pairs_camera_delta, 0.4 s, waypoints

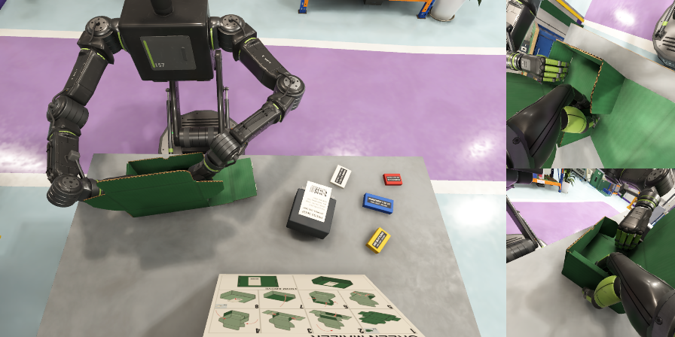R -384 67 906, -3 28 96, 95 -28 11, 9, tips 16 34 123, 21 58 123, 4 59 123, -12 61 121, -28 63 110. L -159 71 906, 8 73 68, 99 4 -16, 0, tips 16 -42 124, 19 -56 125, 4 -50 125, -12 -50 122, -27 -52 109. Base. Camera 1657, 2 -46 -89

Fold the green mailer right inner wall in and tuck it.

R: position x=+0 y=-3 z=-5 rotation rx=+0.1 ry=-0.1 rz=+0.2 grip=-9 thumb thumb_x=+1 thumb_y=+24 thumb_z=-9 index index_x=+0 index_y=-10 index_z=-3 middle middle_x=+0 middle_y=-3 middle_z=-1 ring ring_x=+0 ring_y=-6 ring_z=+0 little little_x=+0 little_y=-5 little_z=+0 | L: position x=+0 y=+3 z=+8 rotation rx=+0.4 ry=+0.6 rz=+0.1 grip=+1 thumb thumb_x=-4 thumb_y=-28 thumb_z=-14 index index_x=+1 index_y=+15 index_z=-6 middle middle_x=+0 middle_y=+2 middle_z=-1 ring ring_x=+0 ring_y=+0 ring_z=+0 little little_x=+0 little_y=-1 little_z=+0 | base forward=+0 left=+0 turn_left=+0.0
